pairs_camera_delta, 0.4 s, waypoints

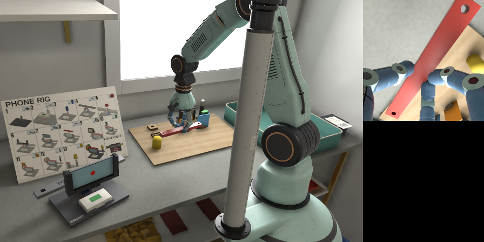R -1 23 1161, -5 88 46, -55 -41 73, 15, tips 0 -21 147, 7 11 143, -7 11 143. Base. Camera 772, 8 -87 -48

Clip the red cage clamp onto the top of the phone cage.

position x=-110 y=+14 z=-99 rotation rx=-1.4 ry=-2.5 rz=-1.5 grip=-15 thumb thumb_x=+0 thumb_y=+22 thumb_z=-11 index index_x=-12 index_y=-13 index_z=-10 middle middle_x=+12 middle_y=-13 middle_z=-10 | base forward=+0 left=+0 turn_left=+0.0
